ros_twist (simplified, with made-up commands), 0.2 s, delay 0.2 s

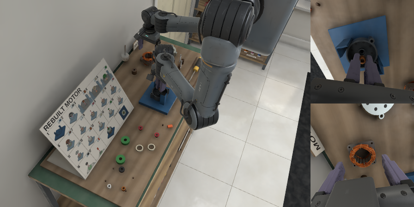R 446 -209 95, 0 0 -100, -100 9 0, 87. L 280 -2 96, -1 0 -100, 92 -39 0, 15. Base. Camera -37 849 1087, 23 -59 -78, -90 -44 6

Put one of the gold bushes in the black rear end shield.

right_twist: {linear: {x: 0.000, y: 0.000, z: 0.000}, angular: {x: 0.00, y: 0.00, z: 0.00}}
right_gripper: {position: 0.087}
left_twist: {linear: {x: 0.000, y: 0.000, z: 0.000}, angular: {x: 0.00, y: 0.00, z: 0.00}}
left_gripper: {position: 0.009}
cmd_vel: {linear: {x: 0.000, y: 0.000}, angular: {z: 0.00}}
